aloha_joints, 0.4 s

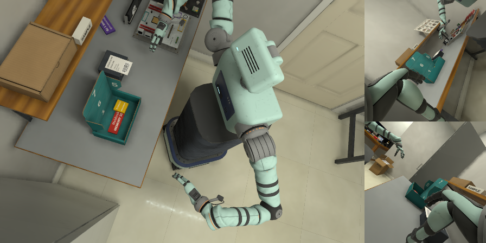R joints 53 129 -94 128 13 48 33, 300 -376 951, 26 37 -89, 61 66 44, 76, tips 12 -5 105, 17 83 105, 3 83 105. L joints -13 55 26 128 131 -75 -30, 344 296 955, 26 -36 -90, -40 80 -44, 81, tips 13 11 103, 18 -89 104, 4 -89 106. Torso joints 226. Base. Camera 535 285 1961, -25 -24 -94, -95 25 19
[-0.224, 0.961, 0.460, 2.227, 2.278, -1.307, -0.531, 1.00, 0.013, 0.011, 0.103, 0.018, -0.089, 0.104, 0.004, -0.089, 0.106, 0.933, 2.258, -1.648, 2.227, 0.226, 0.831, 0.577, 0.94, 0.012, -0.005, 0.105, 0.017, 0.083, 0.105, 0.003, 0.083, 0.105, 0.226, 0.000, 0.000, 0.000]

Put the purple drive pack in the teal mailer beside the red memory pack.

[-0.227, 0.956, 0.465, 2.209, 2.295, -1.319, -0.547, 1.00, 0.012, 0.010, 0.103, 0.018, -0.089, 0.105, 0.004, -0.089, 0.106, 0.934, 2.265, -1.639, 2.247, 0.232, 0.808, 0.588, 0.94, 0.012, -0.005, 0.105, 0.017, 0.084, 0.105, 0.004, 0.084, 0.105, 0.226, -0.004, -0.041, -0.002]
